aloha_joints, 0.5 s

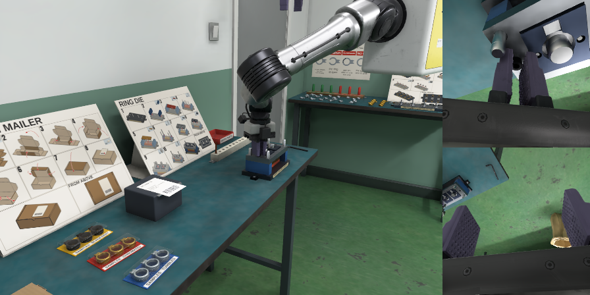R joints 123 24 -108 69 119 -98 42, 598 -170 1394, 0 0 -100, 0 -100 0, 94. L joints 25 69 -63 122 53 -72 33, 321 346 893, 0 0 -100, -36 -93 0, 12. Torso joints 462. Base. Camera -418 1217 1271, 69 -65 -31, -68 -73 0
[0.430, 1.212, -1.092, 2.136, 0.926, -1.261, 0.568, 0.13, 2.152, 0.427, -1.884, 1.203, 2.077, -1.712, 0.729, 1.00, 0.462, 0.000, 0.000, 0.000]

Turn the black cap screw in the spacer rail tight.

[0.560, 1.234, -1.252, 2.135, 0.940, -1.215, -0.541, 0.00, 2.151, 0.428, -1.884, 1.207, 2.077, -1.710, 0.731, 1.00, 0.463, 0.000, 0.000, 0.000]
